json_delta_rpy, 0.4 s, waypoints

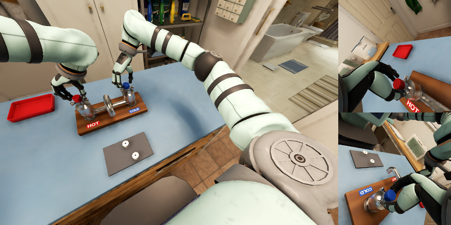R 561 -96 147, 0 0 -100, -39 92 0, 32, tips 13 18 104, 20 62 106, 6 62 106. L 560 85 147, 0 1 -100, -37 -93 -1, 32, tips 12 -17 105, 20 -61 106, 5 -61 106. Base. Camera 150 -42 465, 49 -36 -79, -49 -87 8

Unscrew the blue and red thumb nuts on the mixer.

{"right": {"position": {"x": -0.7, "y": -0.4, "z": -0.2}, "rotation": {"roll": 0.2, "pitch": -0.1, "yaw": -44.4}, "grip": 0.45, "thumb": {"thumb_x": 0.1, "thumb_y": -2.6, "thumb_z": 0.0}, "index": {"index_x": 0.1, "index_y": 2.1, "index_z": -0.7}, "middle": {"middle_x": 0.0, "middle_y": 2.3, "middle_z": -0.7}}, "left": {"position": {"x": -0.9, "y": -0.6, "z": -0.4}, "rotation": {"roll": -0.3, "pitch": 0.2, "yaw": -44.6}, "grip": 0.45, "thumb": {"thumb_x": 0.8, "thumb_y": 2.2, "thumb_z": 0.0}, "index": {"index_x": -0.1, "index_y": -3.5, "index_z": -0.1}, "middle": {"middle_x": 0.0, "middle_y": -3.4, "middle_z": 0.0}}, "base": {"forward": -0.1, "left": 0.1, "turn_left": 0.0}}
